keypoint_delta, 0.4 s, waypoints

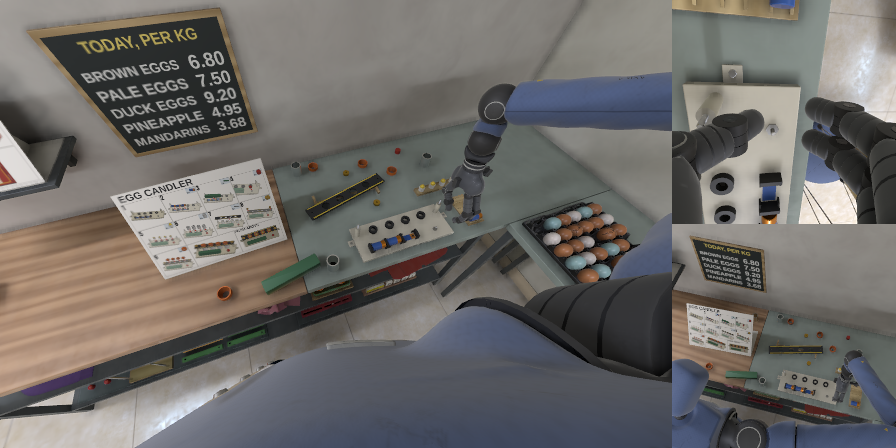R 407 695 512, 4 99 -17, 33 -17 -93, 33, tips 0 -29 176, 15 27 178, -15 27 178. Base. Head -14 56. Camera 794, 0 83 55, 100 0 0

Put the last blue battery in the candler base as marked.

R604518537503501504506499496t500500500i500500500m500500500 B500500500
